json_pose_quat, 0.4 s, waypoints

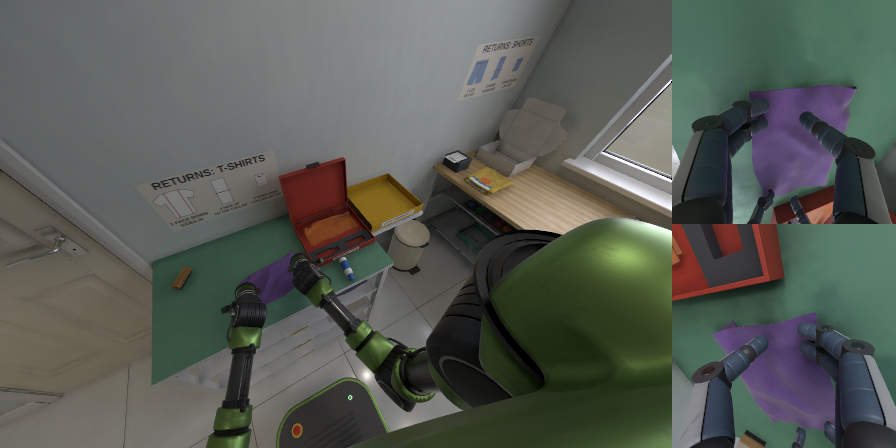R 575 -101 805, 34 1 -94, -94 5 -34, 33, tips 0 -26 145, 12 23 147, -12 24 147. L 544 92 805, 34 1 -94, 94 8 34, 33, tips 0 26 145, 12 -24 146, -12 -25 146. Base. Camera 103 -34 1615, 60 -29 -75, -43 -90 0
{"right": {"position": [0.575, -0.101, 0.805], "rotation": [0.128, -0.679, 0.713, -0.115], "gripper": 0.033, "thumb": [0.000, -0.026, 0.145], "index": [0.012, 0.023, 0.147], "middle": [-0.012, 0.024, 0.147]}, "left": {"position": [0.544, 0.092, 0.805], "rotation": [0.124, 0.667, 0.725, 0.122], "gripper": 0.033, "thumb": [0.000, 0.026, 0.145], "index": [0.012, -0.024, 0.146], "middle": [-0.012, -0.025, 0.146]}, "base": [0.000, 0.000, 0.000]}

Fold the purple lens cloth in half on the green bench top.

{"right": {"position": [0.549, -0.103, 0.801], "rotation": [0.092, -0.684, 0.719, -0.082], "gripper": 0.036, "index": [0.012, 0.029, 0.148], "middle": [-0.012, 0.024, 0.146]}, "left": {"position": [0.522, 0.091, 0.801], "rotation": [0.088, 0.672, 0.730, 0.089], "gripper": 0.037, "thumb": [0.000, 0.027, 0.145], "index": [0.012, -0.029, 0.147], "middle": [-0.012, -0.027, 0.147]}}
